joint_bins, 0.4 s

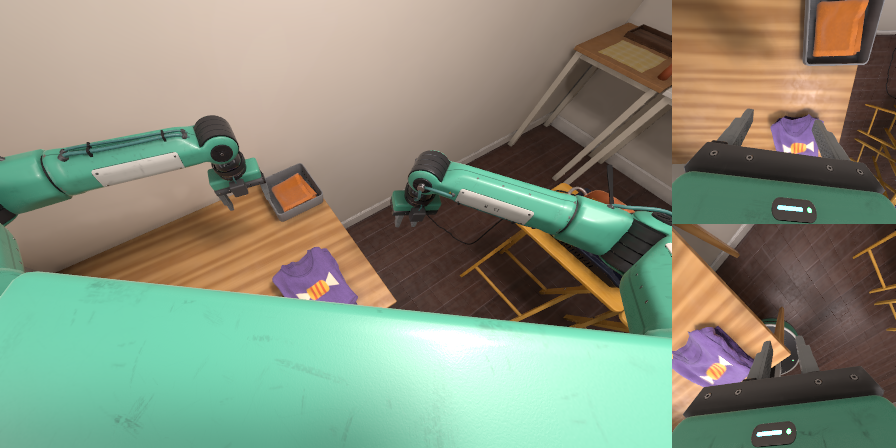R joints 57 38 -82 106 -118 85 59, 512 -149 220, 0 0 -100, 13 -99 0, 34. L joints 64 58 -82 115 71 -82 83, 499 280 284, 2 -1 -100, 44 -90 2, 87. Torso joints 883. Base. Head 6 60. Camera 122 8 857, 50 5 -87, 10 -99 0

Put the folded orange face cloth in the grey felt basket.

128 128 128 128 128 128 128 79 123 145 129 166 123 122 141 213 128 128 128 128 128 128
